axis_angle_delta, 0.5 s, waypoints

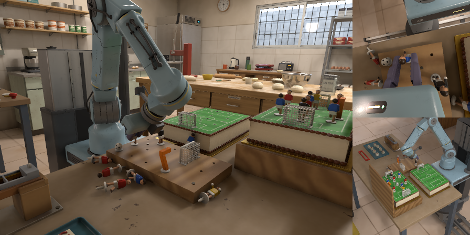R 369 -92 60, -67 -1 -75, -1 100 0, 22. Base. Camera 863 -503 286, -62 74 -27, 76 65 1

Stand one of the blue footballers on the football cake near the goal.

position: 0.0 0.0 0.8; rotation: 0.32 0.94 -0.10 0.3; gripper: 1.3
